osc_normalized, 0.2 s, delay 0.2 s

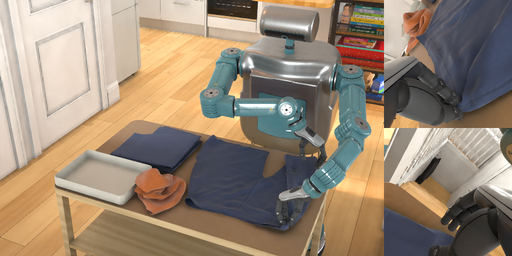R 365 179 873, 0 0 -100, 9 100 0, 36, tips 16 21 124, 21 72 125, 4 72 125. L 693 185 829, 21 0 -98, 0 100 0, 0, tips 16 -37 126, 23 -51 126, 5 -50 127. Base. Camera 1942 439 1829, -80 -38 -47, -43 91 0

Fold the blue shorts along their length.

[-0.001, 0.014, -0.006, 0.000, 0.000, 0.000, 0.26, 0.000, 0.000, 0.000, 0.000, 0.000, 0.000, 0.000, 0.000, 0.000, 0.000, 0.000, 0.000, 0.000, 0.000, 0.000, 1.00, 0.000, 0.000, 0.000, 0.000, 0.000, 0.000, 0.000, 0.000, 0.000, 0.000, 0.000, 0.000]
